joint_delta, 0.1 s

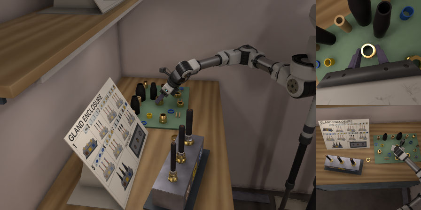R joints 59 92 -92 103 -119 68 60, 867 -87 38, 56 -10 -82, -18 -98 0, 41. Torso joints 627. Base. Camera 563 1127 708, 22 -84 -49, -97 -24 -1

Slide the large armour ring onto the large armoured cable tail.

R500500500501500500500511
